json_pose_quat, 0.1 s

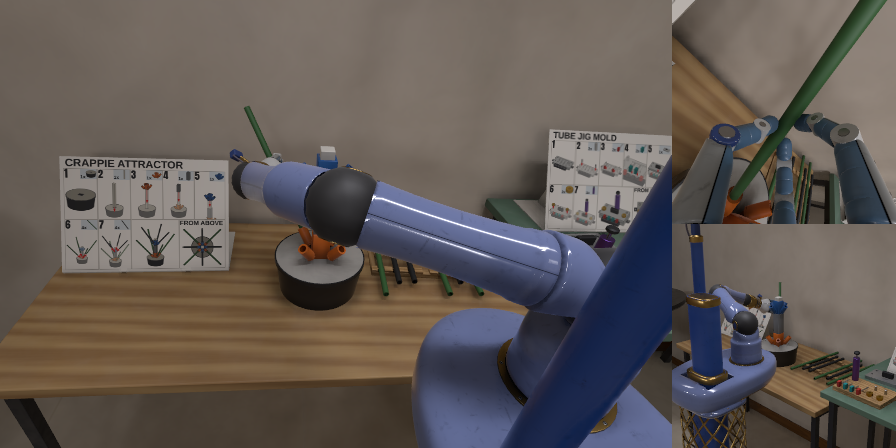R 681 357 269, 88 -27 -39, -5 -87 49, 21, tips 0 -15 147, 17 11 147, -17 10 147. Base. Camera -218 419 704, 82 -20 -53, -19 -98 8
{"arm": {"position": [0.681, 0.357, 0.269], "rotation": [0.229, 0.828, 0.107, 0.501], "gripper": 0.021, "thumb": [0.000, -0.015, 0.147], "index": [0.017, 0.011, 0.147], "middle": [-0.017, 0.010, 0.147]}, "base": [0.000, 0.000, 0.000]}

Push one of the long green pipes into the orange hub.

{"arm": {"position": [0.680, 0.356, 0.266], "rotation": [0.228, 0.828, 0.106, 0.501], "gripper": 0.006, "thumb": [0.000, 0.001, 0.139], "index": [0.010, -0.001, 0.143], "middle": [-0.010, -0.002, 0.142]}}
